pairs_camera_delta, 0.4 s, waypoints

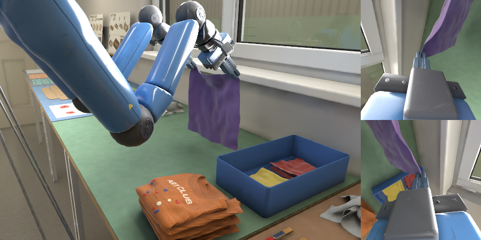R 158 -139 857, 60 56 58, 60 -79 14, 2. L 38 -201 1039, 60 55 58, -60 79 -14, 2. Base. Camera 1209, 0 -95 -32

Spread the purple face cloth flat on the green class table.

R: position x=-2 y=-5 z=+23 rotation rx=+0.1 ry=-0.3 rz=-0.5 grip=-2 | L: position x=-5 y=-6 z=+28 rotation rx=+0.1 ry=+0.0 rz=-0.1 grip=+1 | base forward=+0 left=+0 turn_left=+0.0
